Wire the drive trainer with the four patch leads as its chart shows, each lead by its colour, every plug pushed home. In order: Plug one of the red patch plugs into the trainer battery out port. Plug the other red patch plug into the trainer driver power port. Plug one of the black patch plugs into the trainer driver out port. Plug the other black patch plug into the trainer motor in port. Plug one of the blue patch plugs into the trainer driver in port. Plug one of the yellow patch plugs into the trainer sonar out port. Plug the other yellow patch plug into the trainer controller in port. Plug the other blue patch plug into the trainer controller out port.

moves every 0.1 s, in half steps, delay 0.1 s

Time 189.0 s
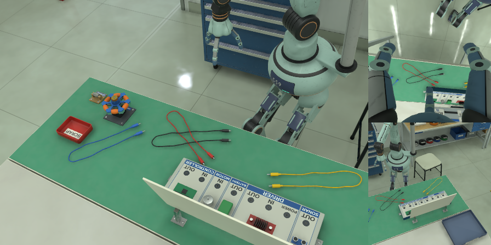C548 R513728556500600501563501423142t500418647i571541647m429541647e590637584

hold
B504498505
B513493517
B526487534
B538481549
B547477559
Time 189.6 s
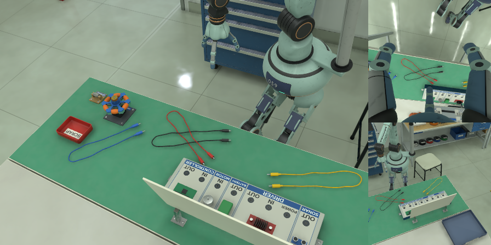C548 R508728548499600501569501427142t500418647i571541647m429541647e584637582

B552475566
B553476568
B550477565
B544479557
B534484544
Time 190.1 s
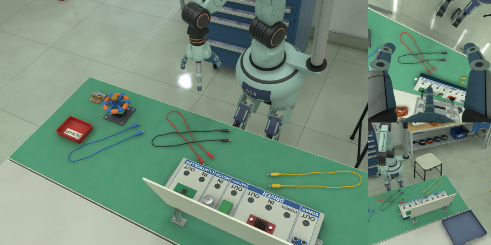C548 R490728519500600501584501446142t500418647i571541647m429541647e557637571

B523489529
B509495513
hold
hold
hold
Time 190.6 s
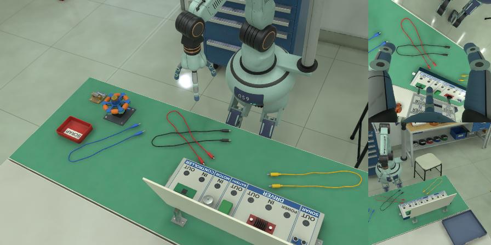C548 R487728510500600501588501453142t500418647i571541647m429541647e547637564

hold
hold
hold
hold
hold
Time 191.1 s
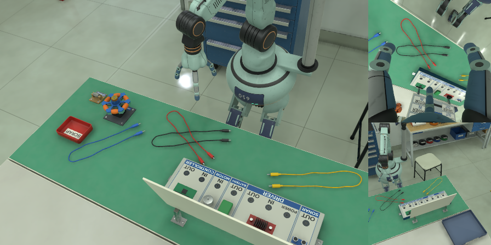C548 R487728510500600501588501453142t500418647i571541647m429541647e547637565

hold
hold
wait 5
R500516486502502498500t500504500i496498500m504498500
R498534472502506496500t500512500i490494500m510494500
R496544466500522494500i490494500m510494500
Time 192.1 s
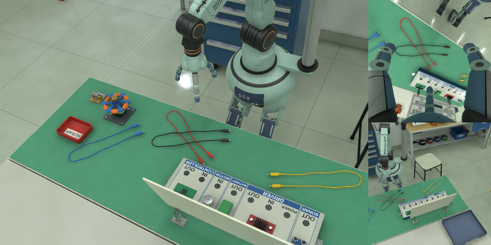C548 R487730508501600502588500452142t500420647i569540647m431540647e546637564

R496544468500542494500t500510499i491495499m509495499
R498536472498556494500t500507500i491495500m509495500
R500530476496564494500t500506500i490495500m510495500
R502526480496566494500t500505500i490494500m510494500
R502526482498568494500t500506500i490494500m510494500
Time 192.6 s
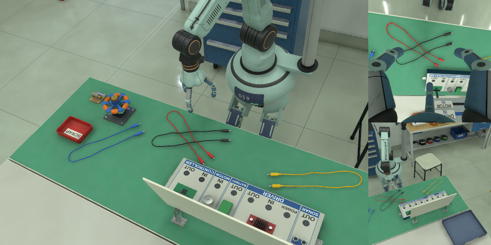C548 R487741500506600498557495418109t500435647i553531647m447531647e538640556

R500526482498566494500t500507500i490494500m510494500
R500524482498566494500t500508500i490494500m510494500
R500524482498566492500t500508500i490494497m510494497
R502524480500566490500t500509500i490494492m510494492
R500524480500566490500t500509500i490494489m510494489
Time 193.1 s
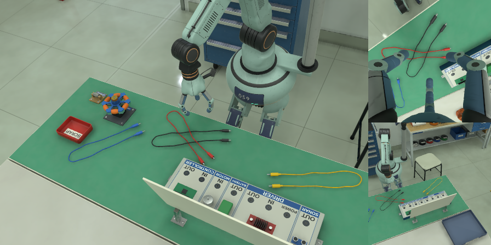C548 R487748494510599492497492400079t500446647i538522645m462522645e535641552

R500524480500568490500t500509499i490494489m510494489
R500524480500566490500t500512493i490494493m510494493
R502524480502566490500t500512490i490495496m510495496
R502524480502566490500t500512487i492495498m508495498
R500524480502566488500t500511491
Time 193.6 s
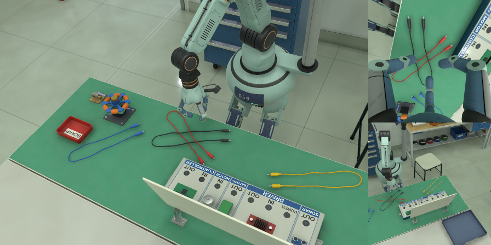C548 R488754488512598486438497422044t500463639i523513633m477513633e531644548

R500524480502566488500t500509496i496497500m504497500
R500524478502566488500t500507499
R500524478502566486500t500505500i498499500m502499500
R498524480502566486500t500505500
R498524480502566486500t500503499
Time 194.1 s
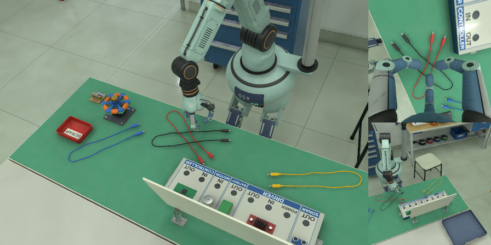C548 R488761482513597481404508473028t500475633i518510633m482510633e527646544

R498524480502564486500t500505498i495498497m505498497
R498524480504564486500t500503500i499500500m501500500
R498526480504564484500t500503499i495497498m505497498
R498526480502566484500t500500501i502501501m498501501
R496526482504566484500i502501501m498501501
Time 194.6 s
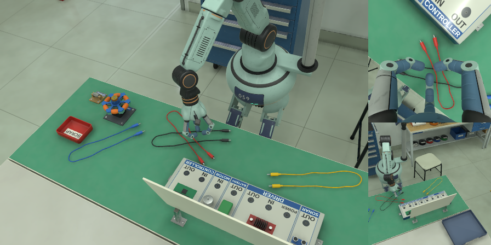C548 R487768476514596476408522534020t500481632i515508631m485508631e523649539

R496526482504564484500
R498530480504564484500
R498534476504560484500
R496540474504550484500
R496542476504532490500
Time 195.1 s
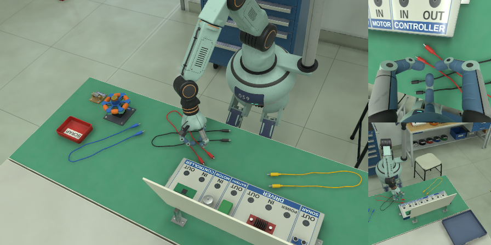C548 R486776470513595472447530579024t500480632i517510632m483510632e519654534

R498538478502516494500
R500524486
hold
hold
hold
